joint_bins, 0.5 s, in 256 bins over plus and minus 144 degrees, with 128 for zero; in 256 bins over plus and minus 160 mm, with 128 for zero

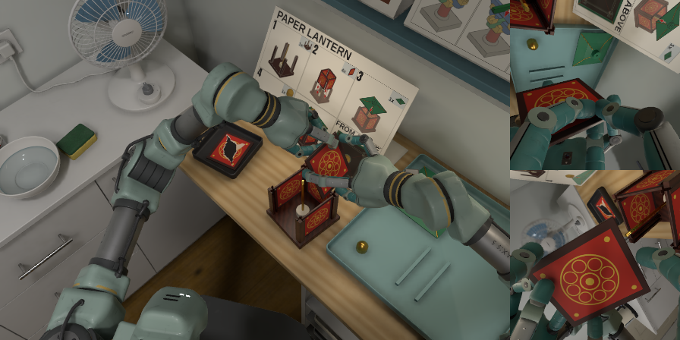R joints 87 59 -60 123 -100 63 51, 483 -119 259, 43 75 -50, -88 22 -43, 101, tips 0 -63 147, 46 26 147, -50 29 146. L joints 87 6 -42 93 -142 118 48, 517 -100 295, 25 -64 -73, 97 21 15, 1, tips 0 7 146, 6 -3 145, -10 -6 146. Torso joints 263. Base. Camera -32 -168 1033, 52 21 -83, 26 -96 -8

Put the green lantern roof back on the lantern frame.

132 131 124 119 132 143 103 138 128 144 128 114 120 128 129 127 128 129 129 127 126 132 128 121 0 128 128 128 128 130 127 128 128 128 128 128 128 128
